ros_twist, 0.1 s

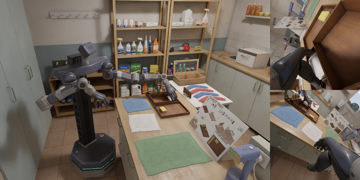R 422 -160 203, 0 0 -100, 64 76 0, 68, tips 15 6 124, 21 88 126, 4 88 125, -12 89 122, -28 91 109. L 623 596 27, 21 25 -95, -81 58 -3, 96, tips 15 18 120, 21 -108 123, 4 -112 122, -12 -113 118, -28 -109 98. Base. Camera 1373 -888 927, -58 69 -45, 76 65 1

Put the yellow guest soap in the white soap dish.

right_twist: {linear: {x: 0.000, y: 0.000, z: 0.000}, angular: {x: 0.00, y: 0.00, z: 0.00}}
right_gripper: {position: 0.068}
right_thumb: {thumb_x: 0.000, thumb_y: 0.000, thumb_z: 0.000}
right_index: {index_x: 0.000, index_y: 0.000, index_z: 0.000}
right_middle: {middle_x: 0.000, middle_y: 0.000, middle_z: 0.000}
right_ring: {ring_x: 0.000, ring_y: 0.000, ring_z: 0.000}
right_little: {little_x: 0.000, little_y: 0.000, little_z: 0.000}
left_twist: {linear: {x: -0.002, y: -0.003, z: 0.148}, angular: {x: 0.00, y: 0.00, z: 0.00}}
left_gripper: {position: 0.096}
left_thumb: {thumb_x: 0.005, thumb_y: -0.024, thumb_z: 0.010}
left_index: {index_x: 0.000, index_y: 0.000, index_z: 0.000}
left_middle: {middle_x: -0.001, middle_y: 0.021, middle_z: 0.011}
left_ring: {ring_x: -0.001, ring_y: 0.024, ring_z: 0.011}
left_little: {little_x: -0.002, little_y: 0.027, little_z: 0.026}
cmd_vel: {linear: {x: 0.000, y: 0.000}, angular: {z: 0.00}}
